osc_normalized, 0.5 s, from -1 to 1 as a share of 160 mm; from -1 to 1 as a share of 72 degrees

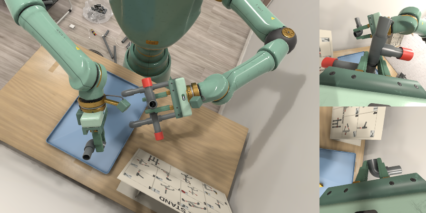R 686 -147 307, 65 12 -75, 76 2 65, 26. L 573 -17 356, 20 -94 -26, -89 -29 35, 25. Base. Camera 802 -47 921, -37 11 -92, -3 99 12

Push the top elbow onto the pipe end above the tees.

[-0.122, 0.270, 0.515, -0.300, -0.099, 0.455, 0.99, 0.007, 0.001, 0.001, 0.000, 0.000, 0.000, 0.99, 0.000, 0.000, 0.000]
